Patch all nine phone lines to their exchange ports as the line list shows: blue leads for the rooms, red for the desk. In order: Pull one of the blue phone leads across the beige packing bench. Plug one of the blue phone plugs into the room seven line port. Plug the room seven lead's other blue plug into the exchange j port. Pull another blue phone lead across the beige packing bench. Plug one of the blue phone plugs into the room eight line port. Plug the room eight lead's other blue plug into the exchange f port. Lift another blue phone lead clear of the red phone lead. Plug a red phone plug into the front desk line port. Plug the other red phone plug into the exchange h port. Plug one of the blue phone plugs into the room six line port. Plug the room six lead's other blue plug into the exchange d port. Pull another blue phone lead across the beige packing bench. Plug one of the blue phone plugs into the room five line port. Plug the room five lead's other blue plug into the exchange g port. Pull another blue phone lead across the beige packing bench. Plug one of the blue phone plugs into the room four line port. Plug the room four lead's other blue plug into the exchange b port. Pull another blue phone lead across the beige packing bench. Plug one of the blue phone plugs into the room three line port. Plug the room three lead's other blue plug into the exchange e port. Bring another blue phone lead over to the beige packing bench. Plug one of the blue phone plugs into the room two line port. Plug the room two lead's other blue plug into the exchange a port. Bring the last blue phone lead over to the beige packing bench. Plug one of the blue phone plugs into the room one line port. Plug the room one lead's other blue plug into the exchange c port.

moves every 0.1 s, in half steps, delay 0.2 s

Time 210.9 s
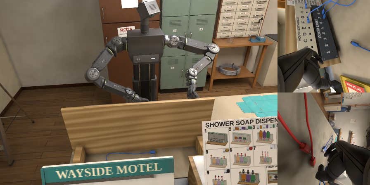C533 R508744565542568440581500558015t514520590i514559591m505536562r492534555l482533550e411670575 L589707536550569447573500569016t514481591i514441591m505463563r492466555l482467550e634655627

R509546489
R505542493
R501530496
R498514500500500500500
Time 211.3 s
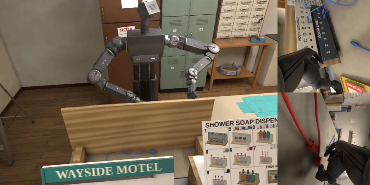C533 R510751563543568440581500558015t514520590i514559591m505536562r492534555l482533550e413676578 L589707536550569447573500569016t514481591i514441591m505463563r492466555l482467550e634655627

hold
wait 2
Rt500505500i500495500
hold
hold
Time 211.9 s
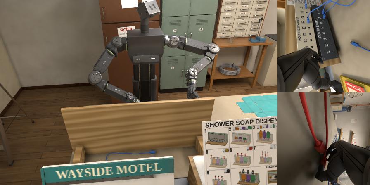C533 R510753563542568441581500558015t514520590i514559591m505536562r492534555l482533550e414677579 L589707536550569447573500569016t514481591i514441591m505463563r492466555l482467550e634655627

Ri500495500
hold
Rt500501500i500495500
Rt500502500i500496500
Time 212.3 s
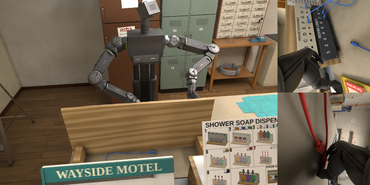C533 R510753563542568441581500558007t514525590i515553591m505536562r492534555l482533550e414677579 L589707536550569447573500569016t514481591i514441591m505463563r492466555l482467550e634655627

Rt500503500i500498500
Rt501503498i501496498l500500499
Rt501511494i502489493m500500498r500500498l500500498
Rt502518489i504482487m500500497l501500498
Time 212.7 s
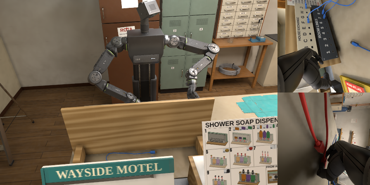C533 R510753563542568441581500558005t514526591i515551592m505536562r492534555l482533550e414677579 L589707536550569447573500569016t514481591i514441591m505463563r492466555l482467550e634655627

Rt503520488i505481486r500500497l501500498
Rt503521488i505480486m500500497l501500498
Rm500500497r500500498
Rr500500498l500500498
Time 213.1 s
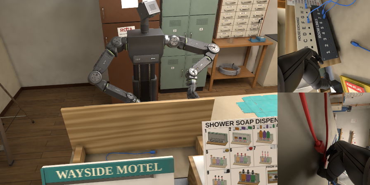C533 R510753563542568441581500558004t515527590i515550591m506536559r492534553l483533548e414677579 L589707536550569447573500569016t514481591i514441591m505463563r492466555l482467550e634655627

Rt502520488i504481487m500500497r500500498l500500498
R500500502t502519489r500500498
Rt502518489i504483488m500500497r500500498l500500498
Rt502517490i504483489m500501498r500500498
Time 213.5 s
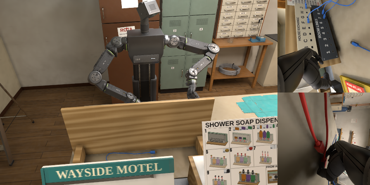C533 R510753563542568440581500558004t515527591i515550592m506536556r492534551l482533546e414677579 L589707536550569447573500569016t514481591i514441591m505463563r492466555l482467550e634655627

Rt501516491i503484490l500501499
R500498502m500501499r499501498l500501499
R500488502t501515491i503485490m500501499
R498474500t502515492l500501499
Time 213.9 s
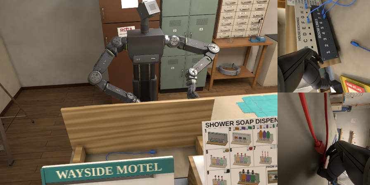C533 R510753563542568440581500558004t515527591i515550592m506537553r492534549l482533544e414677579 L589707536550569447573500569016t514481591i514441591m505463563r492466555l482467550e634655627

R489450489500504500500t502514492r500501499
R475432471500512500500
R451434439500526500500
R431448411500540498500
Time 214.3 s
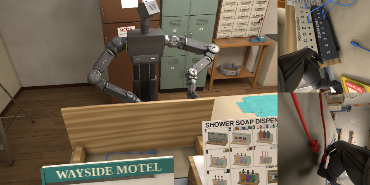C533 R509748562542568440582500557004t514527590i516550592m506538552r491535547l482535543e412671575 L589707536550569447573500569016t514481591i514441591m505463563r492466555l482467550e634655627

R415464390500548498500e453464522
R410470382500552500500
R410474380500550500500
R416476381498548500500t503517491i503483488r500501500
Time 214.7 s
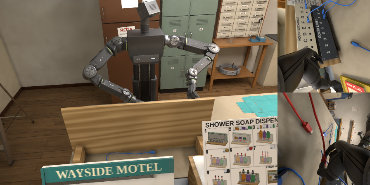C533 R497739546527568432593499537004t515527590i516550592m506538552r492535547l482535543e404663578 L589707536550569447573500569016t514481591i514441591m505463563r492466555l482467550e634655627

R434482387498540500500t503520488i504480485
R453488393498528500500t503522486i504479484
R476496402500516500500
R491502410
